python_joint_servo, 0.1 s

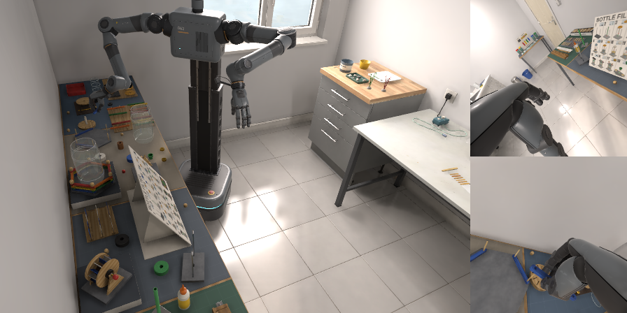R joints 7 85 -58 117 22 -85 145, 375 -503 155, 2 -17 -99, 7 -98 17, 4, tips 16 37 123, 24 58 124, 6 58 124, -14 43 57. L joints 50 91 -55 111 -122 67 -108, 544 340 343, 0 1 -100, -87 -50 0, 96, tips 17 13 122, 29 -106 123, 6 -107 125, -18 -107 121. Torso joints 842. Base. Camera 1862 572 1143, -78 -14 -61, -21 98 6
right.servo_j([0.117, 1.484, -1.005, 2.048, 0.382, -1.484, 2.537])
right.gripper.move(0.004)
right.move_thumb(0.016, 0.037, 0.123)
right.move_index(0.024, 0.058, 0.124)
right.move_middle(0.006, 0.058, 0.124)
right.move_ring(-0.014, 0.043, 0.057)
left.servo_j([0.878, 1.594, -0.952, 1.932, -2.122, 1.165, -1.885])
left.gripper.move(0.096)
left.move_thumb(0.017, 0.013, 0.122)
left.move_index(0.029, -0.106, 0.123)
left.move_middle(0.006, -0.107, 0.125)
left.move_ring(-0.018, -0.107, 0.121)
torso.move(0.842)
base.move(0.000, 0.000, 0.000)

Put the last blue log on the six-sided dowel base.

right.servo_j([0.117, 1.485, -1.005, 2.050, 0.370, -1.467, 2.523])
right.gripper.move(0.000)
right.move_thumb(0.022, 0.070, 0.106)
right.move_index(0.022, 0.038, 0.115)
right.move_middle(0.006, 0.041, 0.115)
right.move_ring(-0.013, 0.043, 0.057)
left.servo_j([0.878, 1.593, -0.953, 1.930, -2.122, 1.165, -1.886])
